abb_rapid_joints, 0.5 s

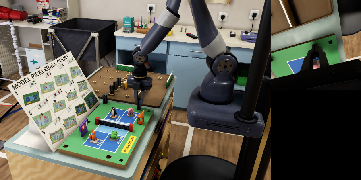R joints -15 36 109 0 35 107, 403 93 73, 0 0 -100, -100 3 0, 17. Torso joints 441. Base. Camera 120 1118 656, 25 -86 -44, -96 -29 1
MoveAbsJ [-15.2,35.7,109.4,-0.1,34.9,107.1], vmax, fine, tool0;
g_MoveTo 17.0;
Set_torso [441.1];
Set_base [0.0,0.0,0.0];

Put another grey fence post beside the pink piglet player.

MoveAbsJ [-15.1,37.7,109.5,0.0,32.8,107.1], vmax, fine, tool0;
g_MoveTo 0.0;
